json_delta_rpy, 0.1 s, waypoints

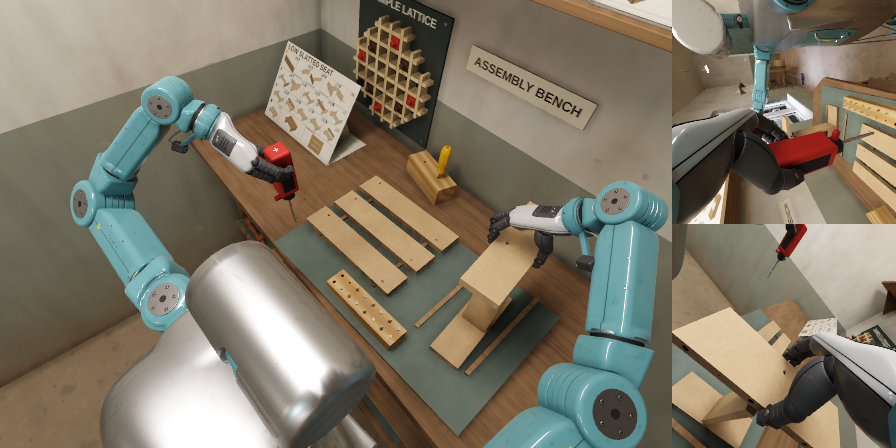R 588 -107 345, 6 1 -100, 1 100 1, 73, tips 15 2 125, 24 90 125, 6 90 125. L 358 309 452, 76 -21 -61, 27 96 0, 36, tips 17 -21 124, 23 -72 126, 7 -72 125. Base. Camera 22 -173 959, 46 45 -77, 70 -72 0

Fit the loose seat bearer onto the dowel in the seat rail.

{"right": {"position": {"x": -2.2, "y": -0.4, "z": -4.3}, "rotation": {"roll": -0.2, "pitch": -0.3, "yaw": 0.0}, "grip": 0.61, "thumb": {"thumb_x": 2.2, "thumb_y": 41.8, "thumb_z": -6.1}, "index": {"index_x": -1.1, "index_y": -21.7, "index_z": -0.9}, "middle": {"middle_x": -0.6, "middle_y": -20.8, "middle_z": -3.2}}, "left": {"position": {"x": -0.6, "y": -0.8, "z": 0.9}, "grip": 0.22, "thumb": {"thumb_x": 4.0, "thumb_y": -34.8, "thumb_z": -12.7}, "index": {"index_x": -2.0, "index_y": 20.3, "index_z": -5.7}, "middle": {"middle_x": -0.9, "middle_y": 18.6, "middle_z": -7.2}}, "base": {"forward": 0.1, "left": 0.5, "turn_left": 0.0}}
